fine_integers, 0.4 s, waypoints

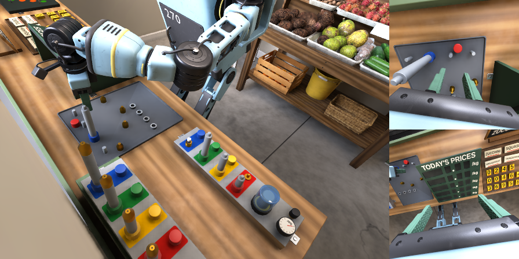R 438 -193 374, 0 0 -100, 0 -100 0, 110. L 579 108 90, -1 0 -100, -32 -95 0, 41. Base. Camera 739 676 575, -53 -43 -73, -72 68 12
43823,-19295,37440,-31396,3,-59,11000,57937,10809,9028,-31003,5027,103,4146,0,0,0

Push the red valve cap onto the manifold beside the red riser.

43826,-19294,37393,-31390,0,-46,11000,62743,9270,4904,-31281,3134,-23,4146,2,-2,-2
